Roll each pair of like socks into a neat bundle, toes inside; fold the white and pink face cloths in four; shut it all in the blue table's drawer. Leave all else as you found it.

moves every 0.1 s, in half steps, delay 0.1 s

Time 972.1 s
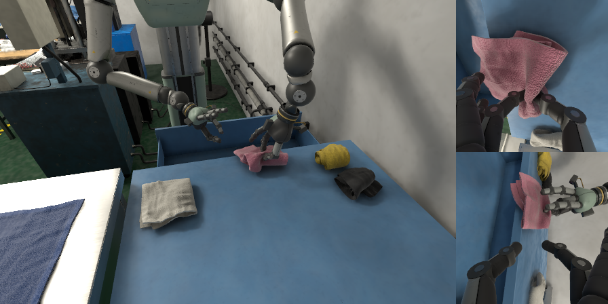C538 R490622430571526434519403483030t500475645i523602629m500523646r477603629e367582491 L526620397467594503521511403000t500509643i523422645m500492646r477422645e544516463

R537520525494494492500
R528516520495496495500
R513508512
hold
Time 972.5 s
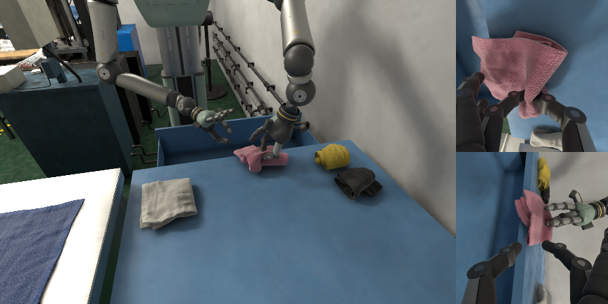C538 R497626434573521435516402486030t500475645i523602629m500523646r477603629e374583493 L526620397467594503521511403000t500509643i523422645m500492646r477422645e544516463

hold
Lt500481490m500533479
Lt500490495i500494497m500522487r500493497
Lt500508500i500483491m500498497r500485491
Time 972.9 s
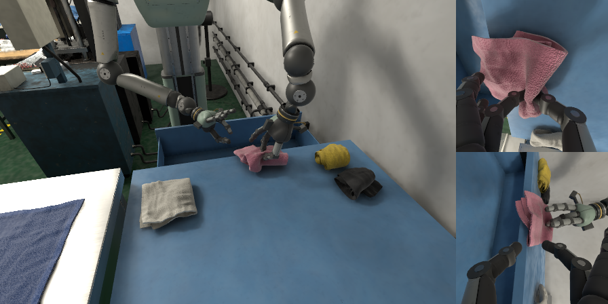C538 R496626434573521436516402486030t500475645i523602629m500523646r477603629e373583493 L526620397467594503521511403000t500510643i523421644m500492646r477421645e544516463

Lt500521502i500480488m500480500r500483490
Lt500523502i500482488m500476500r500482488
Lt500521501m500477501r500488491
Lt500510501i500494495m500490501r500492493
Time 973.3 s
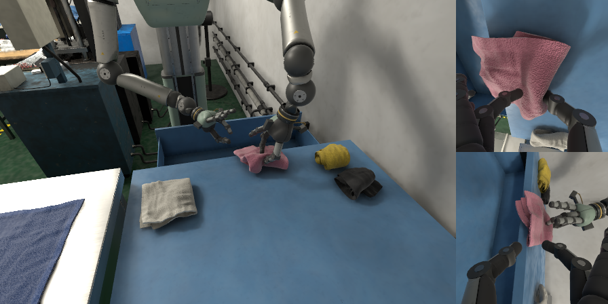C538 R496626434573521436516402486030t500475645i523602629m500523646r477603629e373583493 L526620397467594503521510403040t500529645i523400632m500471646r477401633e544516463

Lm500498500
hold
Lt500499500i500499499
Lm500501500
L498496501
L498494499i500498498
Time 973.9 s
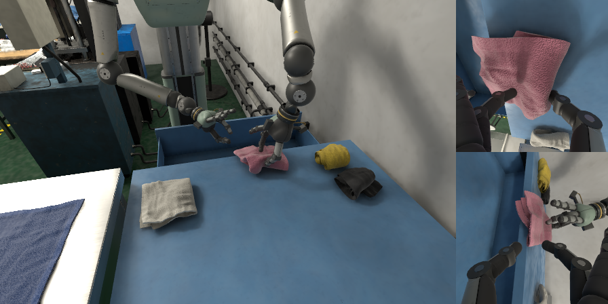C538 R496626434573521436516402486030t500475645i523602629m500523646r477603629e373583493 L526620397467594503521510403046t500533645i523399631m500469646r477398629e544516463

L498490499
L498488499
L498488501
L498490501
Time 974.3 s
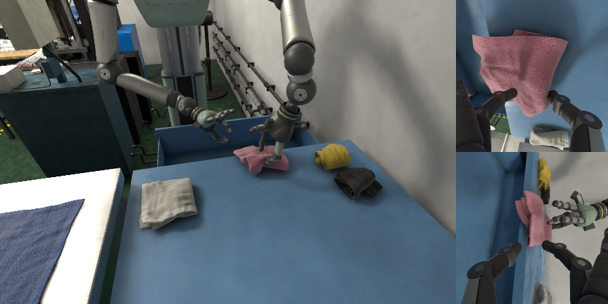C538 R496626434573521436516402486030t500475645i523602629m500523646r477603629e373583493 L526618396467594503521510403046t500533645i523399631m500470646r477398629e544515463

L499490502
L500486500
L501476502
L503468503
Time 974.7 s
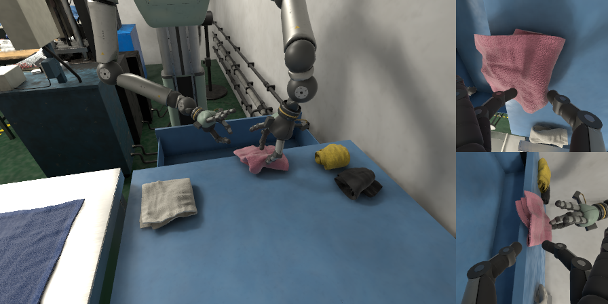C538 R496626434573521436516402486030t500475645i523602629m500523646r477603629e373583493 L526616396467594503521510403046t500533645i523399631m500470646r477398629e545513463

L505464505
L504464507498496499500
L507466512491490502500
L510470517485484502500
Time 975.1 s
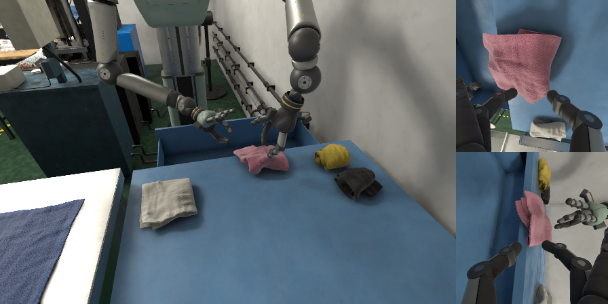C538 R496626434573521436516402486030t500475645i523602629m500523646r477603629e373583493 L528608397467595501523509403046t500533645i523399631m500470646r477398629e553509467

L512468518482480503500
L512468518482478503500
L510468515481478503500
L506472514482482503500
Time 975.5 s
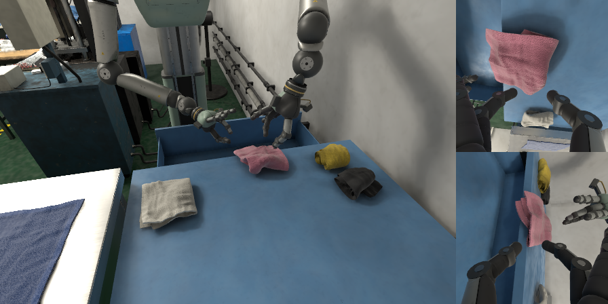C538 R497625434573521436516402486030t500475645i523602629m500523646r477603629e373583493 L531602400467593484537497407046t500533645i523399631m500470646r477398629e569508483

L504480509489490503500
L501492504496496501500
hold
hold
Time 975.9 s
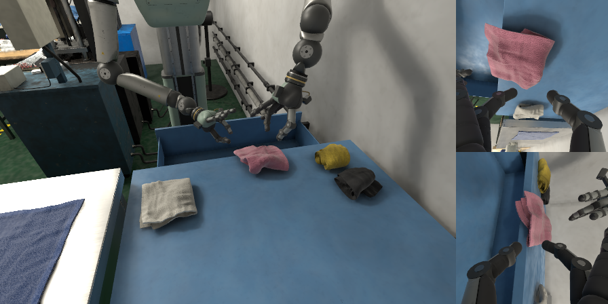C538 R496626434573521436516402486030t500475645i523602629m500523646r477603629e373583493 L532599401467591475544491410046t500533645i523399631m500470646r477398629e572508488

L498498501
hold
Lt500502501i500499499m500498501r500501502
Lt500512503i500505504m500487503r500508506
Lt500524504i500516511m500472503r500518513
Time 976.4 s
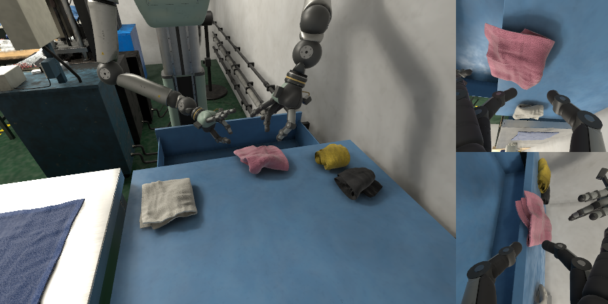C538 R496626434573521436516402486030t500475645i523602629m500523646r477603629e373583493 L532599401467591475544491410051t500535646i523401632m500467647r477399630e572508488

Lt500536501i500523513m500467501r500524515
Lt500532498i500519510m500469497r500522512
hold
Lt500513496i500505501m500489497r500507503
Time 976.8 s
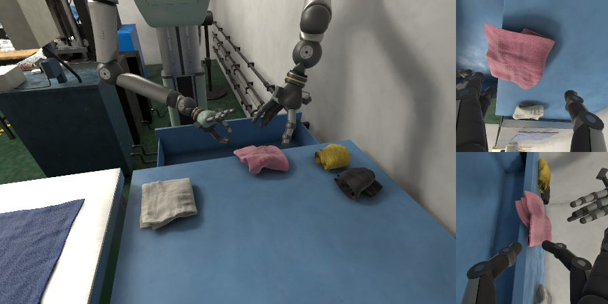C538 R496626434573521436516402486030t500475645i523602629m500523646r477603629e373583493 L532599401467591475544491410120t500568647i523424646m500431648r477424645e572508488

Lt500508497m500495499
Lt500505498i500501500
Rt500501500m500499500 L499496504501494502500t500499499i500503500m500505500r500505500
Rt500505499i500498502m500493498r500498501 L500496508502482507500t500494500i500506500m500509500r500508500
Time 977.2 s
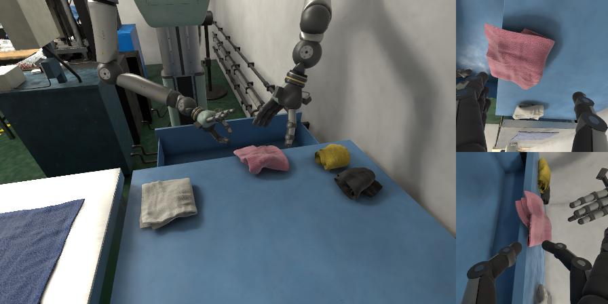C538 R496626434573521436516402486030t500475645i523602629m500523646r477603629e373583493 L532599401467591475545492411126t500574645i523427647m500427647r477427646e573508488

R498498501t500501500i500500499m500499500r500499500 L503496513501474511500t500490500i500509500m500511500r500510500
Rt500505499i500498502m500493499r500498502 L503494513501472513500t500489500i500511500m500511500r500510500
R498498501t500499500i500501499m500503501r500502499 L503494513501470511500t500491500i500511500m500511500r500511500
Ri500503497 L501496513503470511500t500493500i500511500m500511500r500511500
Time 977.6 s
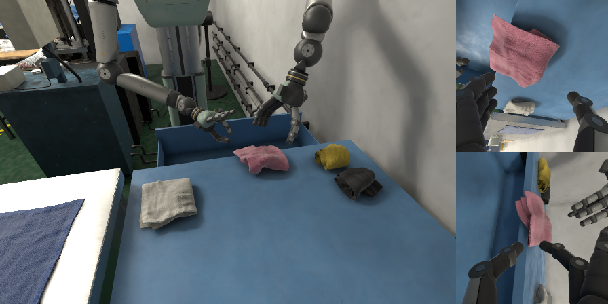C538 R496626434573521436516402486022t500478644i523600632m500518646r477602630e373583493 L533598403465588469563498422105t500563645i523439647m500441647r477440647e576510495

R496498501i500503497m500504501 L501496513503472511500t500494500i500511500m500511500r500511500
L501494513501472513500t500494499i500511500m500511500r500511500
Ri500503497 L503494513501472513500t500493499i500511500m500512500r500512500
R498498501 L503494513501472511500t500492499i500511500m500512500r500512500
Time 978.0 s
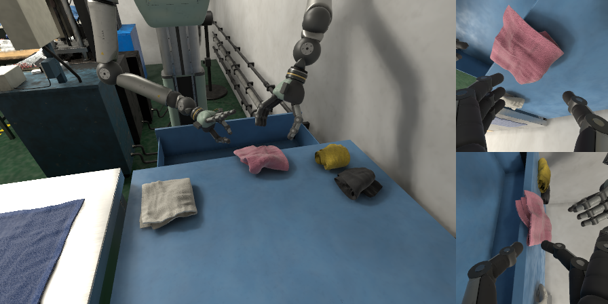C538 R496625434573521436516402486027t500477644i523600631m500522646r477602630e373583493 L534598405464586463578506438085t500556645i523452647m500454647r477453647e579512501

L503496513501472511500t500491500i500511500m500512500r500512500
L501496513503472511500t500490500i500512500m500511500r500512500
R496498501 L501494513503472511500t500490500i500512500m500512500r500512500
L501494513501472511500t500490500i500512500m500512500r500512500
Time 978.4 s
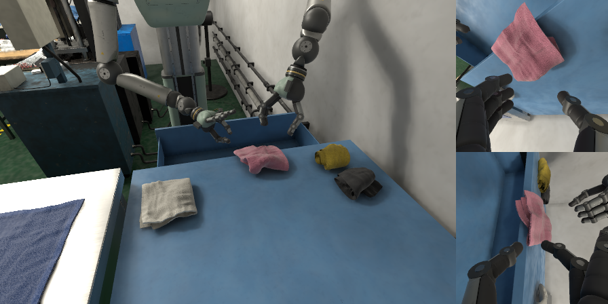C538 R496625434573521436516402486027t500477644i523600631m500522647r477602630e373583493 L534597408466584457589514456062t500547645i523465647m500467647r477467647e581513507

L503496513501470513500t500490500i500512500m500512500r500512500
R498500501 L502498515500472515500t500490500i500507500m500505500r500505500
R496500499500498500500 L503502519500474516500t500489500i500506500m500505500r500505500
R494500498 L503504519499476518500t500488500i500504500r500503500
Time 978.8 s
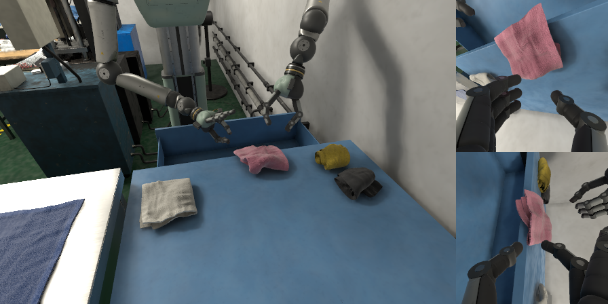C538 R496626434574521436516402486027t500477644i523600631m500522647r477602630e372583492 L536597411467580450594524475042t500536645i523476647m500477647r477476647e584514514

R494500498 L503506519499476518500t500488500
R494500498500498500500 L502506521499476518500t500498499i500503499m500502499
R495500496 L502506523499478518500t500491497i500506498m500505498r500506498
R493500496 L504504522499478518500t500498500i500501500m500499500r500501500
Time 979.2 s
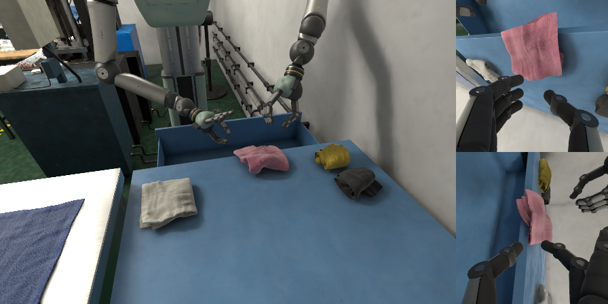C538 R495626433575522437516402486027t500477644i523600631m500522647r477602630e371583491 L537599415465575444593537492030t500528644i523480646m500480646r477480646e585515521

R492500498500498500500 L502504521499476520500t500496500i500499500m500499500r500499500
R494500498 L503506519499474520500t500501501i500498501r500498501
R494500498 L502506521499476518500t500493498i500503499m500504499r500503499
R494500498500498500500 L502506521499476518500t500500501i500499500m500499500r500499500
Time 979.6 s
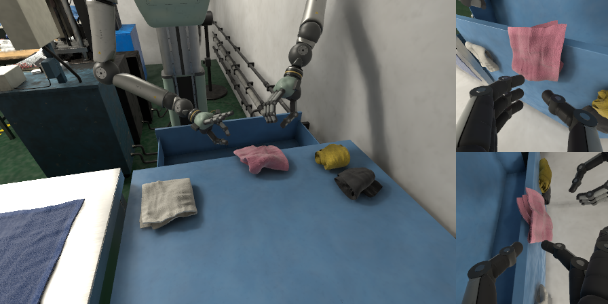C538 R494626432575522438517402486027t500477644i523600631m500522647r477602630e370582491 L538600419465570437586550508027t500524644i523480646m500480646r477480646e586515528

R494500498 L502506521499476520500t500499500i500501500m500500501r500501500
R494500498 L502506521499476520500i500498501m500498501r500498501
R495502496502498501500 L504508522499478520500
R497502495 L501514525496480522500
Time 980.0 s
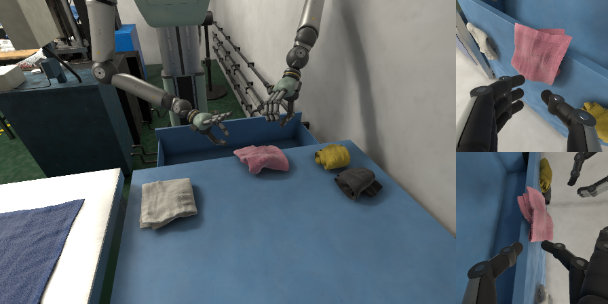C538 R493627431576522439517403486027t500477644i523600631m500522647r477602630e369582490 L539602423467564431574563523026t500523644i523480647m500480647r477480647e586515533

R497500495 L499518525494482523500i500499500
R497502495499498502500 L499522525494482523500
R498502493 L499522527495482526500
R498502493 L499522527495482526500
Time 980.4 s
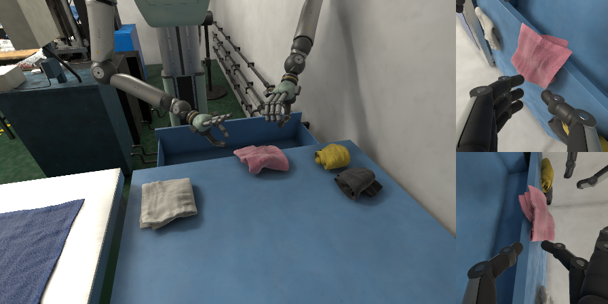C538 R493628430576523440518403486027t500477644i523600631m500522647r477602630e369581489 L539607428466555424558576529026t500523644i523479647m500480647r477480647e586517537

R498500493500498500500 L499522525494482523500e497514497
R498500493 L499522525493482525500e497516497
R496502493 L499520525493484525500
R496502493502498501500 L498524529493484525500
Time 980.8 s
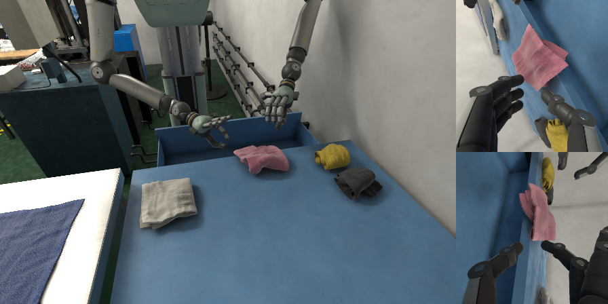C538 R493628428577523440519403486027t500477644i523600631m500522647r477602630e369581487 L540611433466546418538586532026t500523644i523479647m500480647r477480647e585520537

R498500493 L499524527494482523500
R500502494 L498526524494484523500
R505502491 L496534522490488522500
R509502488e515496483 L497544520486492519500
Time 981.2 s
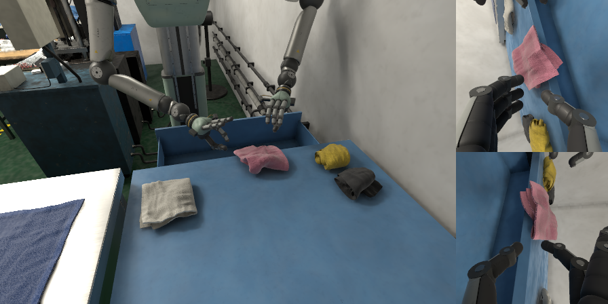C538 R493629426577524441519403485027t500477644i523600631m500522647r477602630e370581486 L540618438469535412519593531026t500523644i523479647m500480647r477480647e583529537

R514502485e519496482 L495552519483494516500
R514502485e522500489 L495554519483496516500
R511502491e516500494 L493542517487498511500
R503500497e507500498 L495518509493498504500
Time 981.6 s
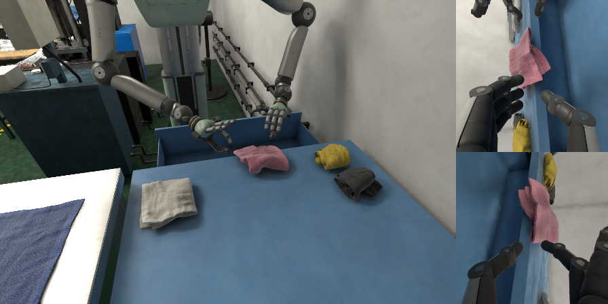C538 R497630423577524441519403485027t500477644i523600631m500522647r477602630e374580483 L539628442468522408507598520026t500523644i523479647m500480647r477480647e576544535

Re502500499
hold
hold
L500498500
hold
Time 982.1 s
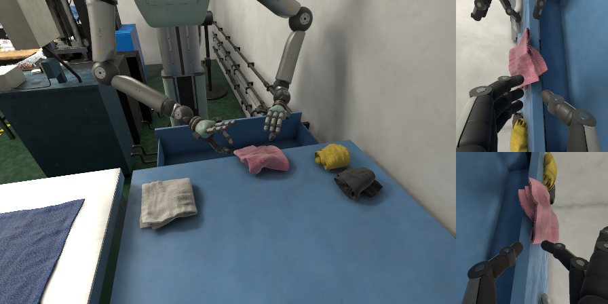C538 R497630423577524441519403485027t500477644i523600631m500522647r477602630e374580483 L539629442468520407506598519026t500523644i523479647m500480647r477480647e575545535

L501498498
hold
hold
hold
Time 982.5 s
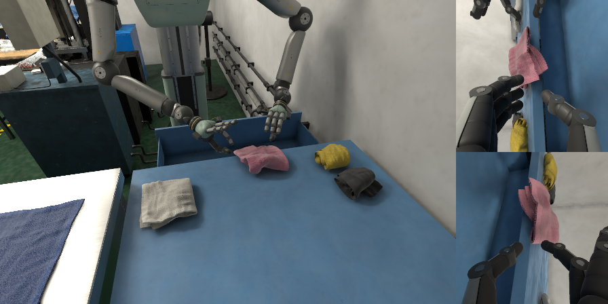C538 R497630423577524441519403485027t500477644i523600631m500522647r477602630e374580483 L540629441468520407506598519026t500523644i523479647m500480647r477480647e575545535

R505500497
R510500492
R515500490 L498498501
R513502491
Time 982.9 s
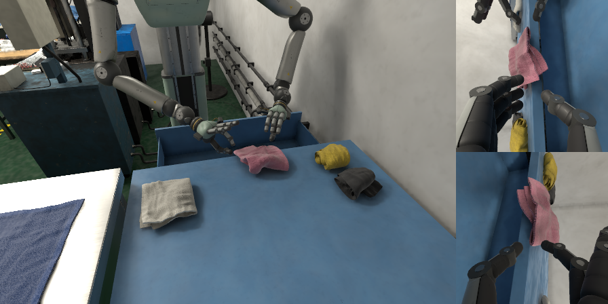C538 R499630421577524441519403485027t500477644i523600631m500522647r477602630e377581483 L539629441468520407506598519026t500523644i523479647m500480647r477480647e575545534

R513500491
R513500491
R513500489
R513500489
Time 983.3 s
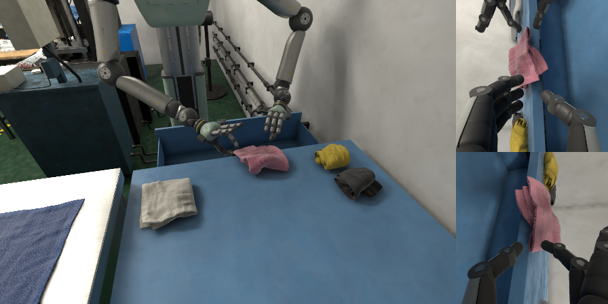C538 R502631419577524441519403485027t500477644i523600631m500522647r477602630e381581482 L539629441468520407506598519026t500523644i523479647m500480647r477480647e575545534

R513498491
R510498492
R507498496
hold
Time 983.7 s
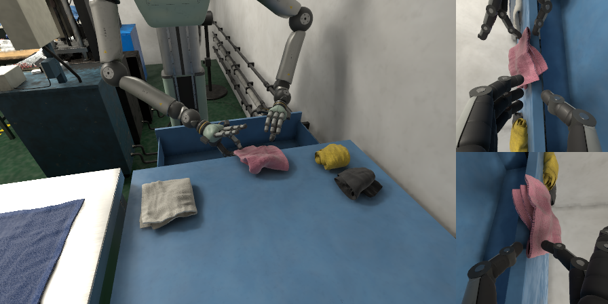C538 R505631417577524441519403485027t500477644i523600631m500522647r477602630e384580481 L539629441468520407506598519026t500523644i523479647m500480647r477480647e575545534

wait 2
R498498499t500502500i500502498m500497500
R499498498t500504500m500495500
hold
Rt500504500m500495500
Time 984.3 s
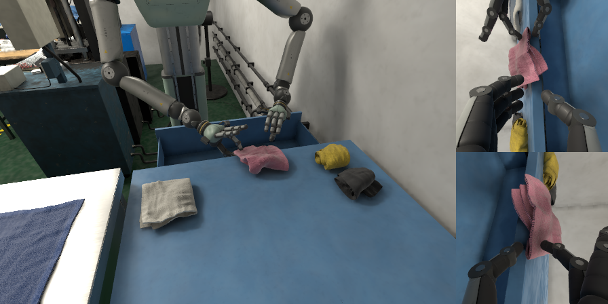C538 R505631417577524441519403485023t500478644i523600632m500519647r477602630e384580481 L539629441468520407506598519026t500523644i523479647m500480647r477480647e575545535

R498496501t500504500m500495500
Rt500504500m500495500
R498496499t500504500m500495500
R498496499t500504500m500495500
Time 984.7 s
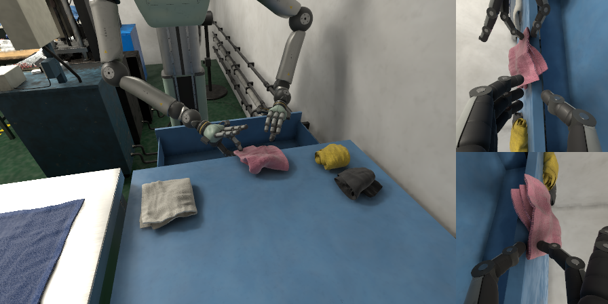C538 R505631417577524441519403485014t500482645i523599632m500514647r477602630e384580481 L539629441468520407506598519026t500523644i523479647m500480647r477480647e575545535

Rt500504500m500495500
R498496499t500505500m500495500
Rt500505500m500495500
R499496498t500505500m500494500
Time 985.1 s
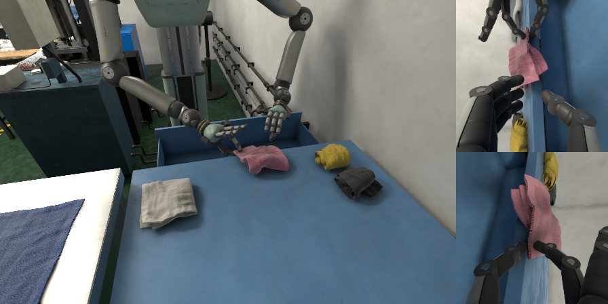C538 R505631417577525441519403485007t500484645i523599632m500509647r477602630e384580481 L539629441468520407506598519026t500523644i523479647m500480647r477480647e575545535

R499494498t500506500m500494500
Rt500507499m500493499
Rt500508499m500493499
Rt500509498m500495498
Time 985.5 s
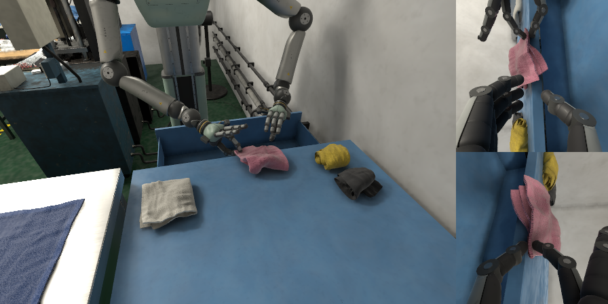C538 R505630417577525442520403485004t500485647i523599632m500507649r477602630e383580481 L539629441468520407506598519026t500523644i523479647m500480647r477480647e575545534

R499496496498500499500t500513495i500502498m500482492r500499500
Rt500522489i500499501m500469481r500497503
R499494496t500528484i500496503m500460472r500494505
R497486497i500494505r500493505
R494480498498500499500i500493505r500493505
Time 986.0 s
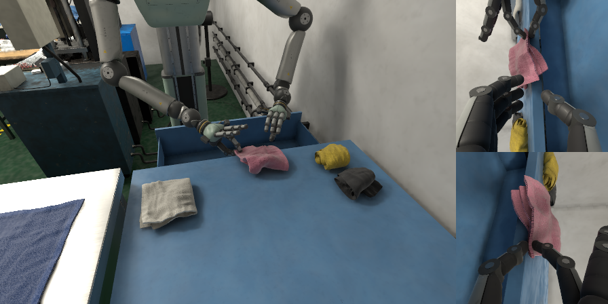C538 R505630417577525442520403485002t500487646i523597634m500506648r477597634e383580481 L539629441468520407506598519026t500523644i523479647m500480647r477480647e575545534

R494478500495500503500i500493505r500493505
R493478502492500506500r500493504
R492478506490500508500t500522489i500494504m500468480r500493504
R492478508487498509500t500516493i500495503m500476487r500493504
